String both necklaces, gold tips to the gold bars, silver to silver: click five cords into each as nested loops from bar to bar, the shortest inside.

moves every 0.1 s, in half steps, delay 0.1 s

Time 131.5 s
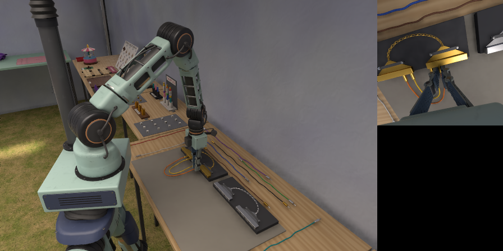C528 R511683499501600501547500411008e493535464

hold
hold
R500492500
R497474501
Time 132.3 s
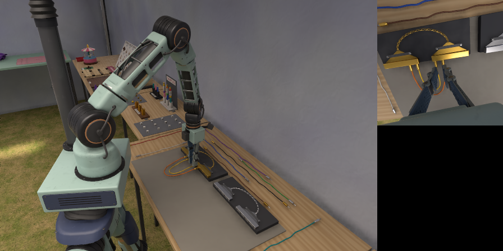C528 R503674504500600501567500425016e487528463

R409484556498408499500
R408486558499406502500e485504522
R408486558499408502500e492510521
R408490558500408500500
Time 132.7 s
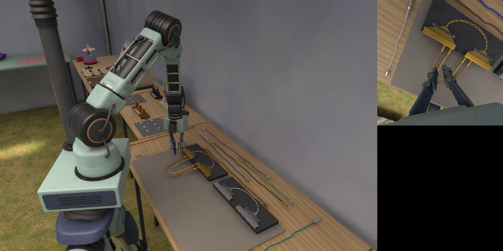C528 R481670518500600500600500495016e483528468

R408494558500408500500
R406498559499406502500
R408500558501408503500
R407504557501406503500
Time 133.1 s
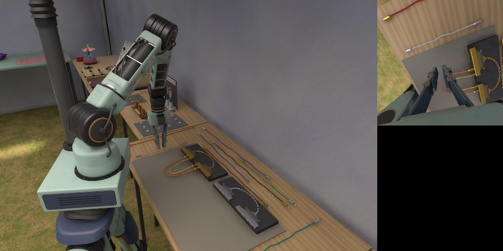C528 R463669529500600499584500554016e479534476

R409508556500406500500
R409512556500408500500
R408516558501408503500
R406516559501406503500
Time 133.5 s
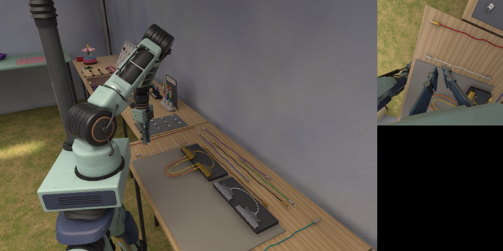C528 R443671542500600499529501596016e474544487

R409516556502408501500e468564548
R412516553502412501500
R428516544502426501500
R453510530502450501500
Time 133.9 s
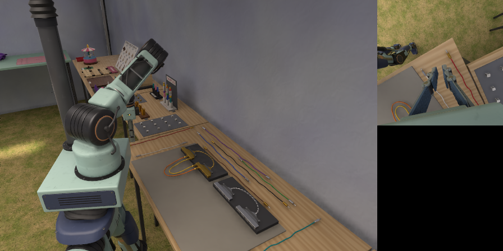C528 R423675554500600499462501593016e466558497

R475504516502472501500
R491500507
hold
R500500500
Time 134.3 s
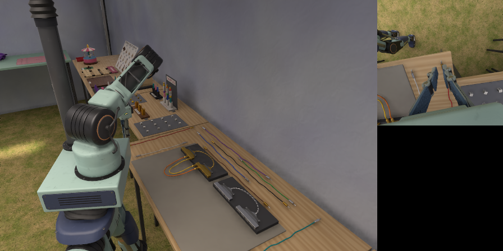C528 R418676557500600500446500584016e464560498

R501500498500500500500
R502506501
R502514505500504500500
R507528509500508500500
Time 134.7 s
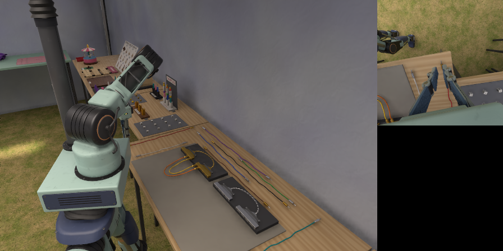C528 R419677557500600500446500584016e464561499

R510542512500510500500
R509544512500508500500
R505538508500506500500
R503528503
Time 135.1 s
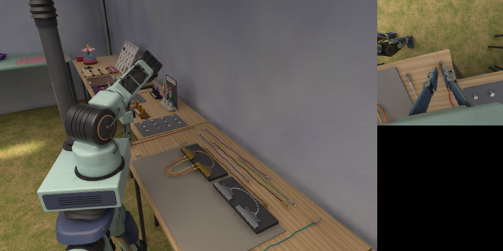C528 R420685560500600500452500588016e462567501

R502522501
R500514500
R500506500
R500506500500500500484
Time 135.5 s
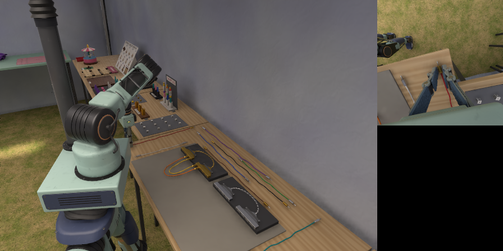C528 R421688560500600500453500588016e462569501

hold
hold
hold
hold
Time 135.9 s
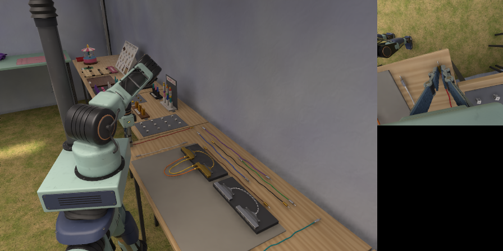C528 R421689560500600500453500588008e462569501

hold
hold
hold
R501488498500502500500
R501468498500508500500
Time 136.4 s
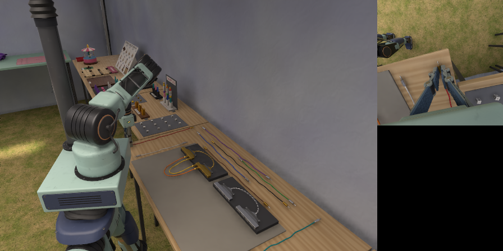C528 R421688560500600500453500588008e462568501

R500436500500530500500e506458489
R500416500498556499500e504444484
R502408501498574499500
R499408497498582499500
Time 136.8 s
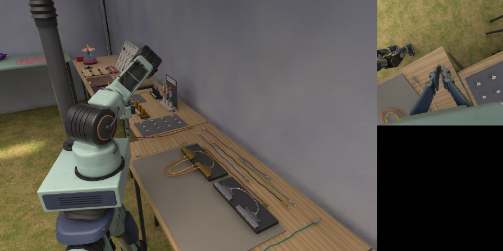C528 R421671560500600500489500599008e463556498

R498408499500588500500
R500408500500590500500
R500410500498588499500
R500408500498588499500
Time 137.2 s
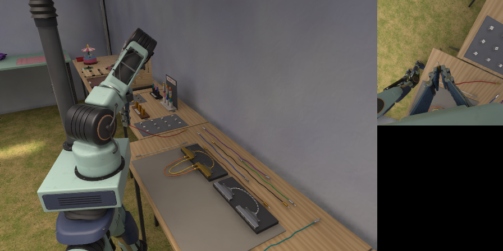C528 R421651560500600500553500585008e459541492

R503408503498588499500e484448473
R512410507500588500500e488456474
R540414523500584500500
R568420540500576500500
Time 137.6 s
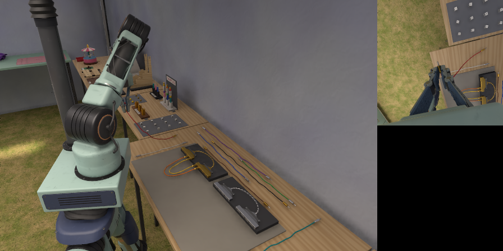C528 R425631562500600501594500534008e456531486

R588432551504564501500
R599442555508556501500
R603444557515554499500
R602444554522552499500
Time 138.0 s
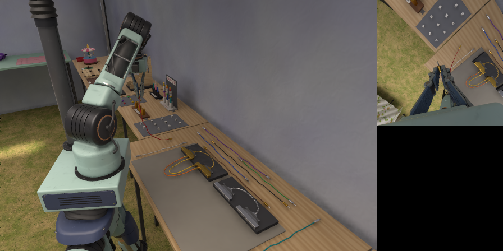C528 R449615576500600508599501483008e459530485

R600440554530552500500
R598442551532552501500
R602440552533552502500
R597442555535550504500
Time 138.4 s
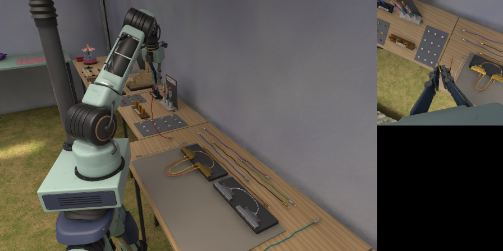C528 R468604585505596528587509452008e463525479

R597442555534550506500
R597444555534550506500
R591450553534546506500
R583454547531540507500
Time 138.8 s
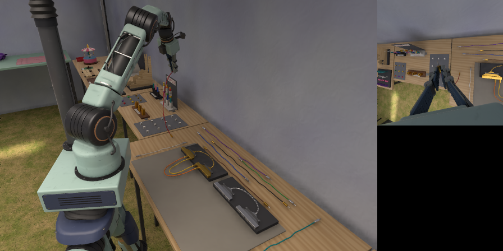C528 R489592597514587547563528428008e465525478

R560466535526528505500
R535480521521516501500e510494489
R514490509511508500500
hold
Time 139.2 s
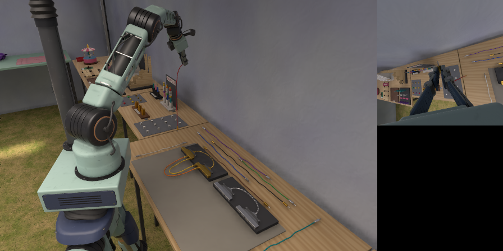C528 R498586602520580557551541425008e467525476

hold
hold
hold
R501490498503500499500
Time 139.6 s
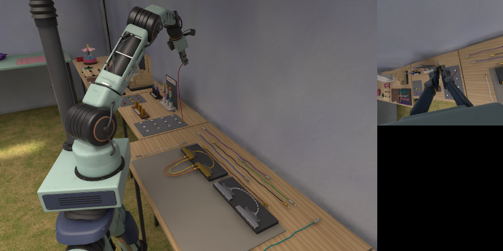C528 R498586602520580557551541425008e467525477

R499478496
R500462487
R501452479498500499500
R503450469494500500500
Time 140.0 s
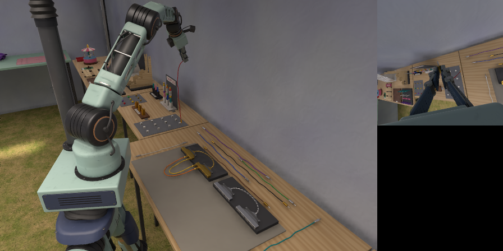C528 R498577599521579557551541425008e466521473

R504458461490500503500
R505472451485500505500
R507488441481500506500
R508498433477502504500
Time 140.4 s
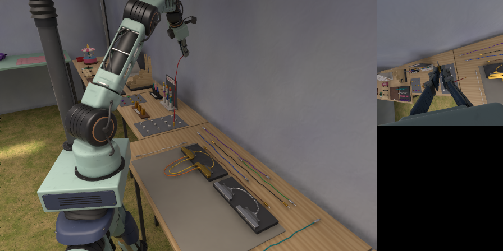C528 R499572587518586548550534420008e466518469

R510502421475502506500
R510502408474500507500
R511502400473500509500
R513502390471500511500
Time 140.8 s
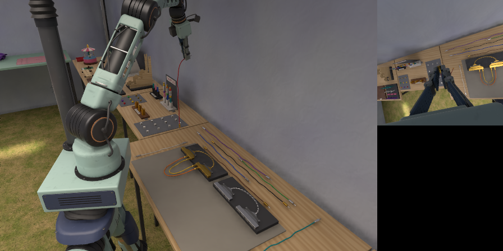C528 R501573570514593533548523415008e467514463

R514504381469500510500
R515504378470500512500
R514504375470502512500
R516504376472500511500
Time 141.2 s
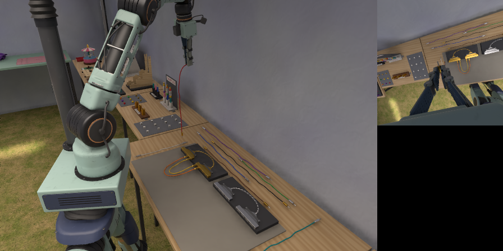C528 R504573544506599513547508412008e468508453

R515504373477500511500
R512504374483500511500
R513504373486500508500
R512502379488500509500
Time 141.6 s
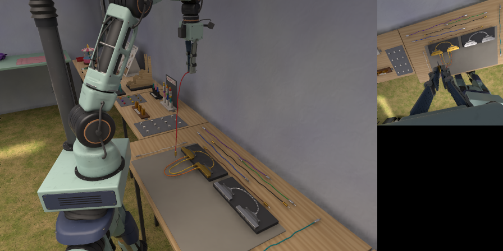C528 R507574516500600500547500412008e464502440

R512502385488500509500
R513506396488500510500
R509512405490500511500
R509526418492500510500
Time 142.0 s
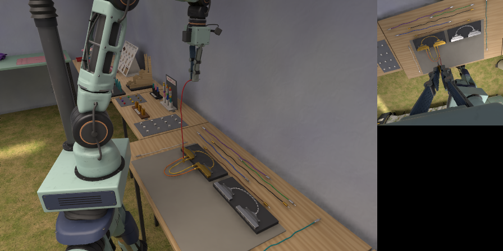C528 R509576493492599493547497412008e458498431

R507538428493500508500
R509548440493500506500
R508552450496500505500
R504542461498500506500
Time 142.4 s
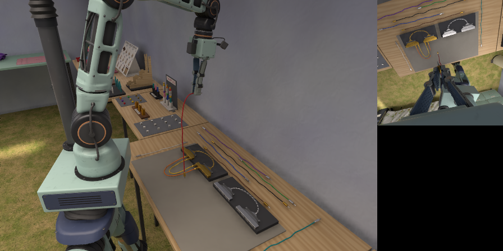C528 R511587478486598489547497412008e458497428

R502528471499500504500
R504514484
hold
hold
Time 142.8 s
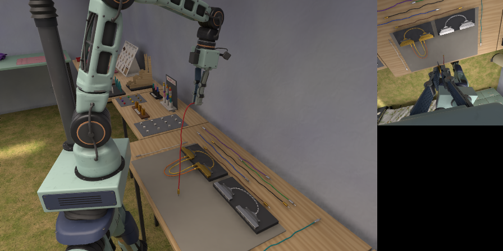C528 R511590475485598489547497412008e458497428

hold
hold
hold
R487512502497500503500
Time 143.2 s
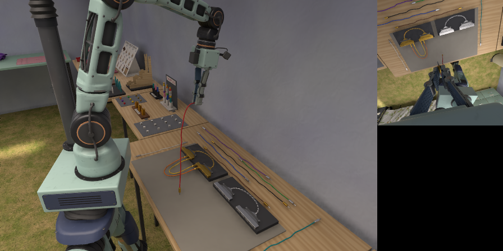C528 R511589475485598489547497412008e458497428

R471528504494500504500
R448550509492500504500
R426570511493500502500
R411582521494500498500
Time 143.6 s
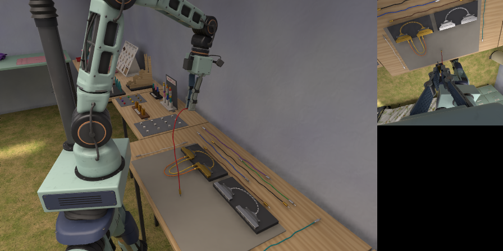C528 R500600477483597483547493412008e458497429

R410584535498500495500e499502515
R417586553502500490500e509506522
R429584566507498488500
R439586580513498488500
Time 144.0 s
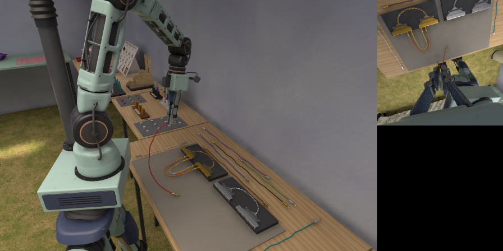C528 R482619488490598483547490412008e459499435

R454586590517500487500
R472584594521500489500
R488584596521500490500
R508588595515502493500
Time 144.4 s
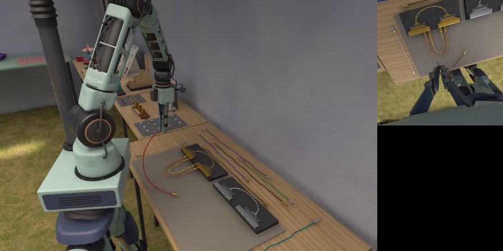C528 R475638508498600495547497412008e466506450

R523596589510500495500
R530606570
R533616550
R531618533
